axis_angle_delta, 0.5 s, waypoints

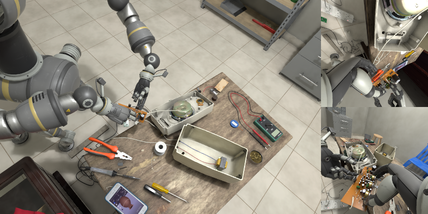R 567 -201 135, 8 34 -94, 98 -21 1, 59, tips 12 5 105, 21 77 105, 5 76 106, -8 36 48, -18 34 43. L 612 -129 115, -15 -97 17, 5 17 98, 45, tips 13 -11 105, 20 -68 105, 5 -68 105, -8 -34 55, -18 -33 50. Camera 669 -588 853, 4 53 -85, 98 13 12

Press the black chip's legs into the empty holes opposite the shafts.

right position: 0.0 0.0 0.0; gripper: 4.4; thumb: 0.3 3.3 -0.6; index: -0.2 -1.7 -0.1; middle: 0.0 -1.7 -0.3; ring: 0.0 0.0 0.0; little: 0.0 0.0 0.0
left position: -0.1 -1.5 0.3; rotation: -0.90 -0.43 0.03 0.5; gripper: 4.5; thumb: 0.0 0.0 0.0; index: 0.0 0.0 0.0; ring: 0.0 0.0 -0.1; little: 0.0 0.0 0.0
